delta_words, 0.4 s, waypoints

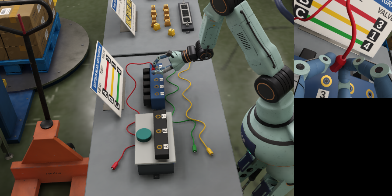R -43 1132 1489, -91 42 6, 7 1 100, 9, tips 0 -20 150, 6 6 145, -7 6 146. Base. Camera 1266, -5 66 75, 100 7 0

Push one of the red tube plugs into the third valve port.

R down 3 near 1 tipaway 0 close 9t500524488i493485493m507485492 B500500500
